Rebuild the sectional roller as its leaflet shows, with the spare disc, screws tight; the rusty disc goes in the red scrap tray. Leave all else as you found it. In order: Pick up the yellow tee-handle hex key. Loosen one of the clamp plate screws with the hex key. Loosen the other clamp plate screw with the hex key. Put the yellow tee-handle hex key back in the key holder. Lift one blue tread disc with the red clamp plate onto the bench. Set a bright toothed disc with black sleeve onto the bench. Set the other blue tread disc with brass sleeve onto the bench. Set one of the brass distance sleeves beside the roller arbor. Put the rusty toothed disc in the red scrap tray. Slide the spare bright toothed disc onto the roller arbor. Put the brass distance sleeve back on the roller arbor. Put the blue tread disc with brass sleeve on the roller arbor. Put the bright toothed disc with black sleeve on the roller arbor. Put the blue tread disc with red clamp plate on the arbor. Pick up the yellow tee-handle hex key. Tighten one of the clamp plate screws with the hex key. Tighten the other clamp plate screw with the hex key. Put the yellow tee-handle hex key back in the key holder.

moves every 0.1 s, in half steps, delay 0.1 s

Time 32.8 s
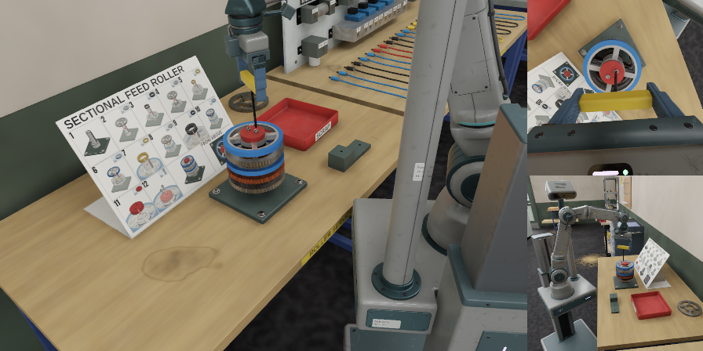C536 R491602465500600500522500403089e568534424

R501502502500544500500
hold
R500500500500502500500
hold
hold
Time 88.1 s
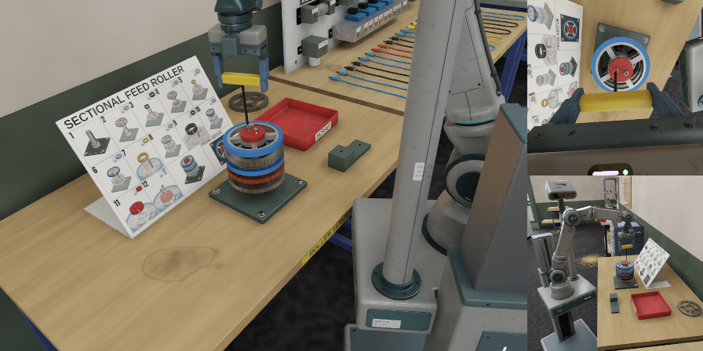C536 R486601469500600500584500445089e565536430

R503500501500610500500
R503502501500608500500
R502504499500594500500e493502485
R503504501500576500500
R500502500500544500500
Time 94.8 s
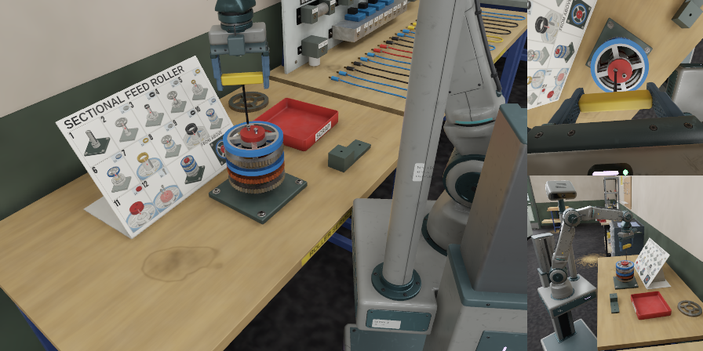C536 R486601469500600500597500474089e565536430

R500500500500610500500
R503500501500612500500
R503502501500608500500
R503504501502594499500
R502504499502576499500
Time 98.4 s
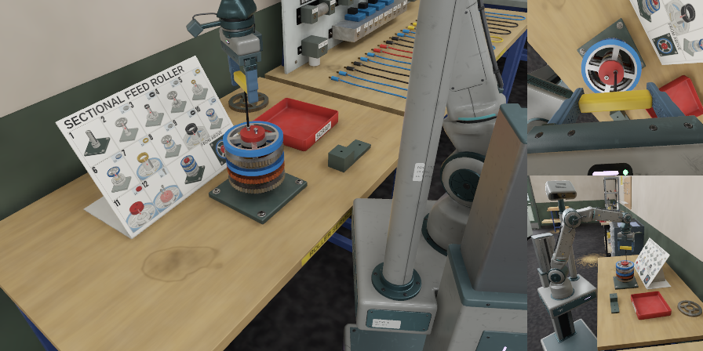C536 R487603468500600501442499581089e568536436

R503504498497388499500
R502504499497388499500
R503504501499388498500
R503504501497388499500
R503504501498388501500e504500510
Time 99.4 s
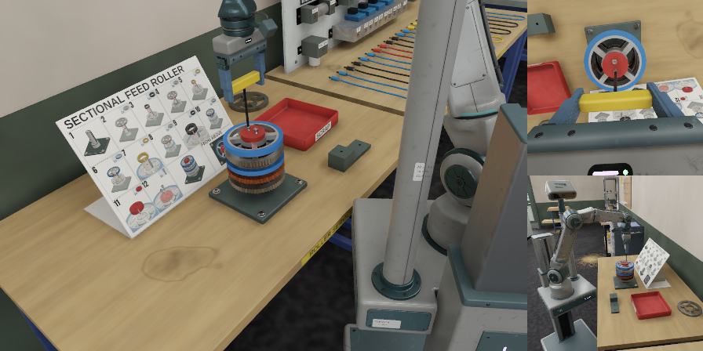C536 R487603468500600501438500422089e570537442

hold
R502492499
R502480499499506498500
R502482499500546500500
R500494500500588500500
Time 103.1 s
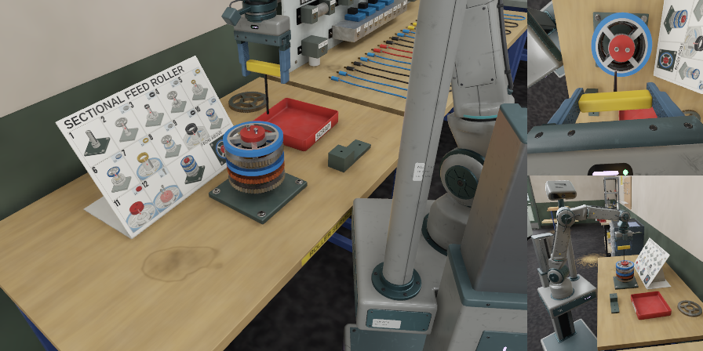C536 R501599474500600500427500568089e578533432

R544518518502590499500
R544518518500590500500
R544518518500590500500
R544518518500590500500
R544516518500590500500
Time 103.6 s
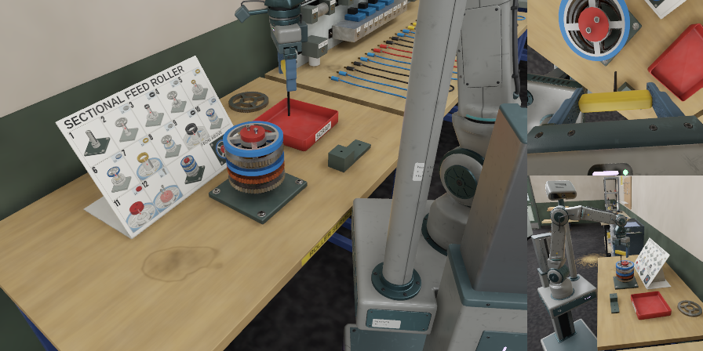C536 R513604479500600500503500600089e583531427

R544518518499592498500
R544518518499592498500
R544518518502590499500
R545518519502590499500
R545518519500590500500
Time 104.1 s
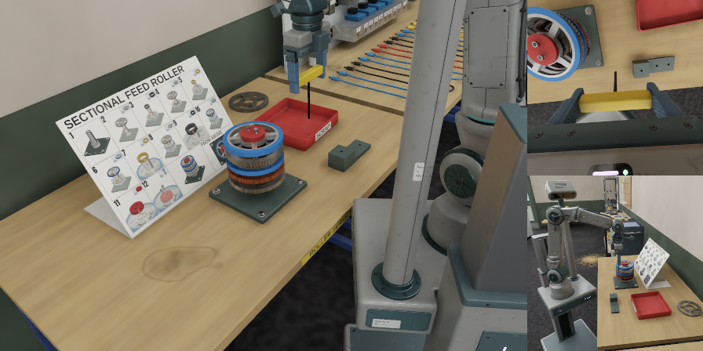C536 R525609483500600500578500563089e587530424

R544522518500590500500
R544526518500590500500
R544530518500590500500
R544536518500590500500
R543550516501586497500
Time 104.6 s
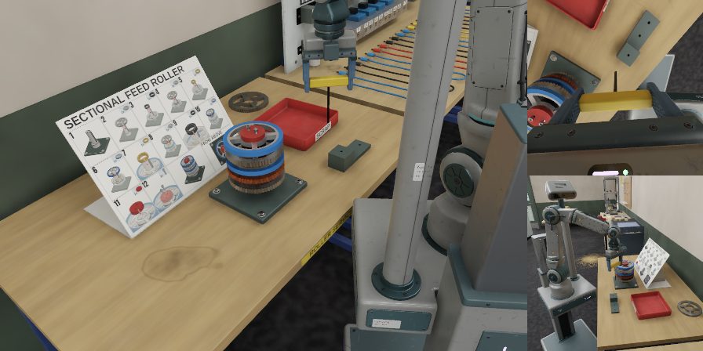C536 R537616488500600500598500482089e589530423

R540564515501580497500
R526566512500556500500
R512556504500524500500
R503534501500506500500
R500512500
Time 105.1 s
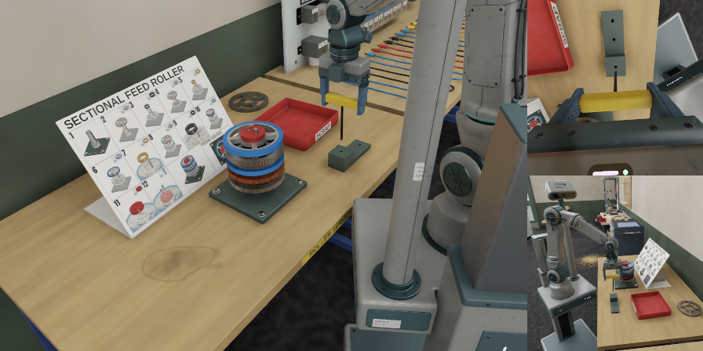C536 R544632491500600500578499437089e588531428

hold
hold
R500514500
R500526500
R498526501
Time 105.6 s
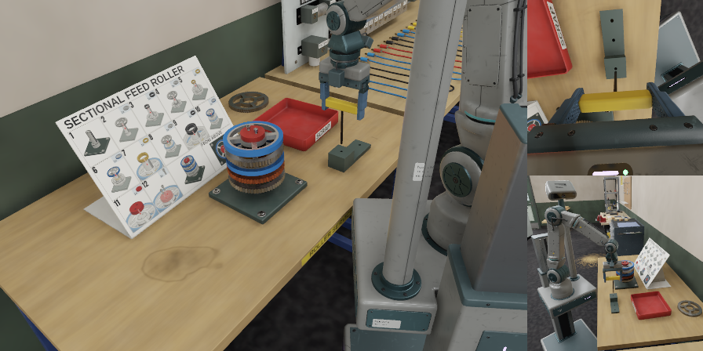C536 R544634491500600500578500437089e587531429

R500520500
R502518499
R501516502
R501510502
R500502500
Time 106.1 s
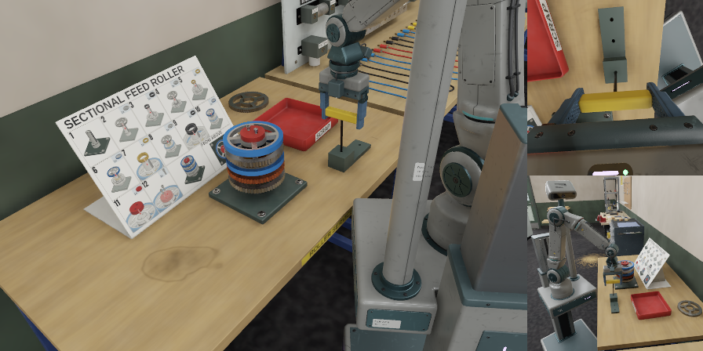C536 R544640491500600500578500437089e586532432

hold
hold
R500514500
R500530500
R500540500
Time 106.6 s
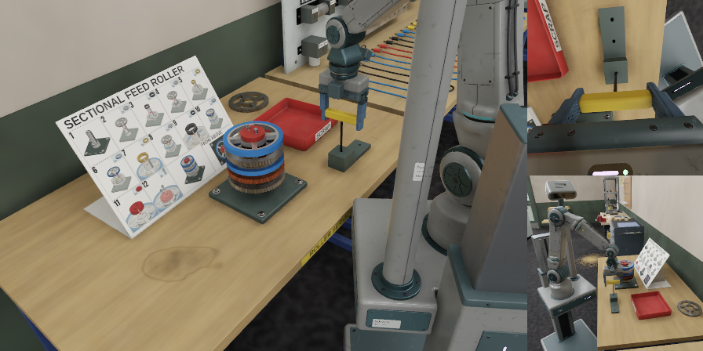C536 R544642491500600500578500437089e585532434

R500538500
R500528500
R500518500
R500510500
hold
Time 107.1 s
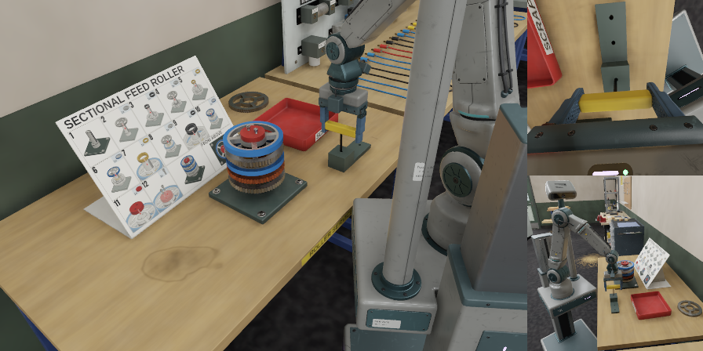C536 R544650491500600499578499437089e583533438

hold
R500502500501502502521
hold
R500502500500500500500
hold
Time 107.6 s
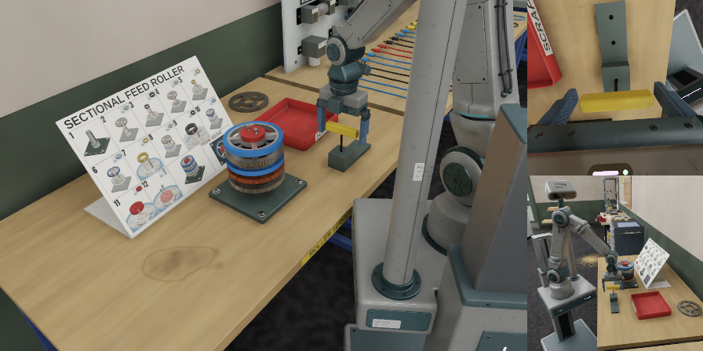C536 R544650491500600500577500436110e583533437

hold
hold
hold
R500494500e495494496
R500480500e495480496
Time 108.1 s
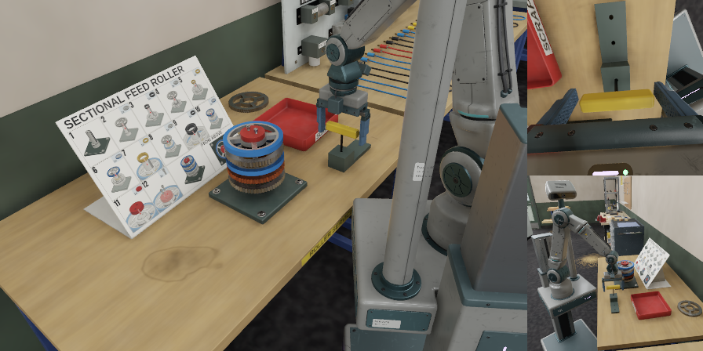C536 R544650491500600500577500436110e582533437

R500466500e498466497
R500454500e502458496
R500448500e505456492
R500454500e502458496
R500460500e500460500
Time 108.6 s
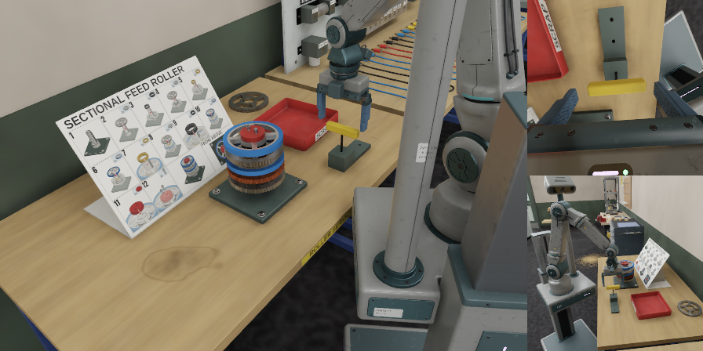C536 R544638491500600500577500436110e583522436

R500462500e500460500
R500462500e500460500
R500460500e500460500
R500460500e500460500
R500464500e499460503
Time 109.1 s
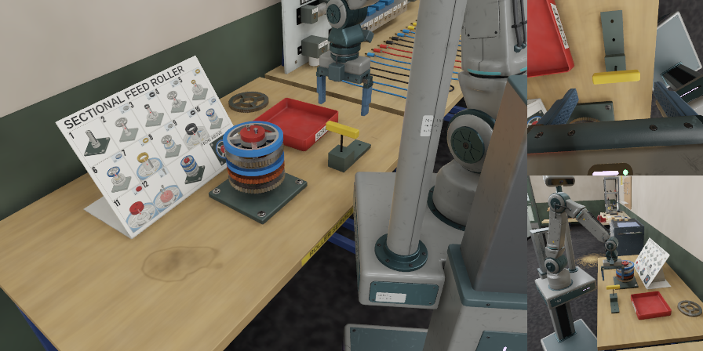C536 R544627491500600500577500437110e583512436

R502476499e495464508
hold
hold
hold
hold
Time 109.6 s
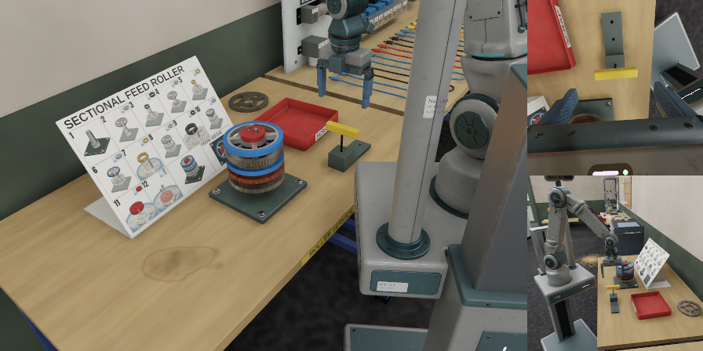C536 R544624491500600500577500437110e582507437

hold
B500500501
B503500508
B508500519
R498500501 B514500533
B520501545
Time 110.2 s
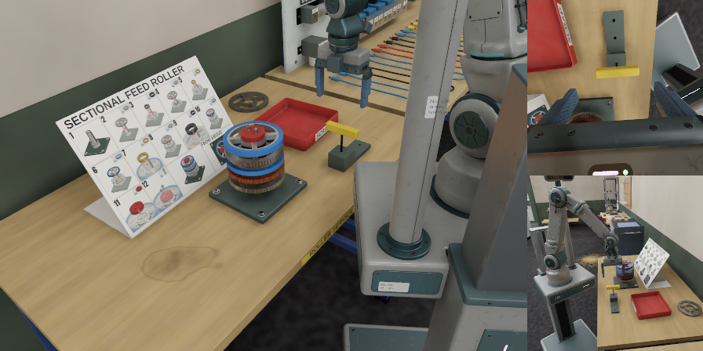C536 R541624491500600500579500439110e580507439

B524501556
B527502564
R499500498 B530502569
B532502573
B533502575
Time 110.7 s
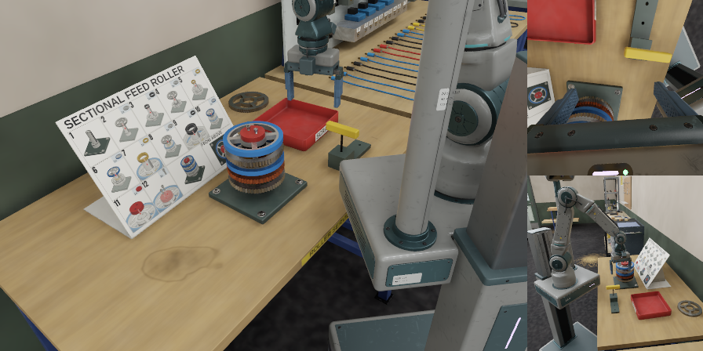C536 R521624491500600500591500459110e571507450

B533502576
B532502574
B529502569
R500498500 B526502562
B523502552
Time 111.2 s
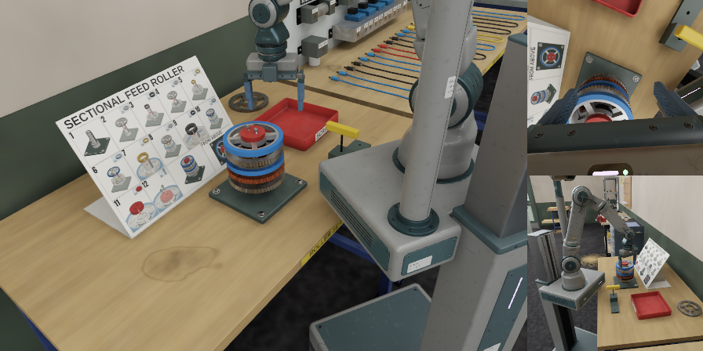C536 R499624484500600500599500486110e558507458

B519501541
R501500502 B513501529
B508501518
hold
R501500502
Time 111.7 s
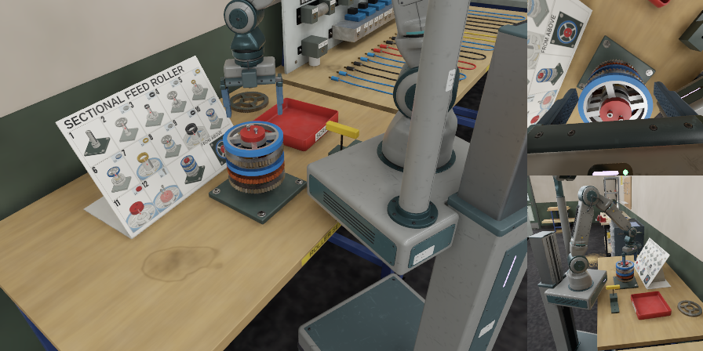C536 R489624480500600500600500498110e552507461

hold
hold
hold
R500486493500486500464 B500500500
R499474484500468500500
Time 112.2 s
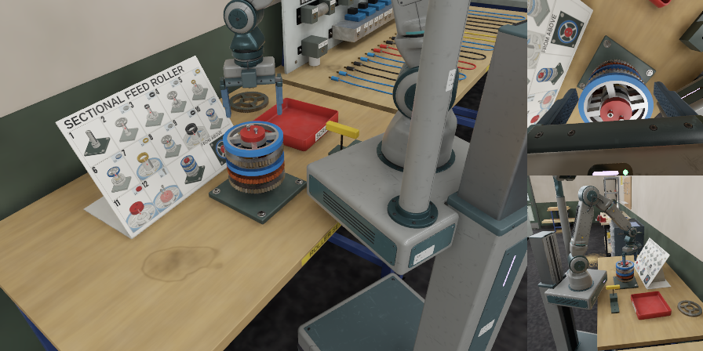C536 R489624480500600500600500499110e553507461

R500478474500448500500
R501492467500432500500
R499502461500426500500
R499506461500426500500
R501512467498434501500
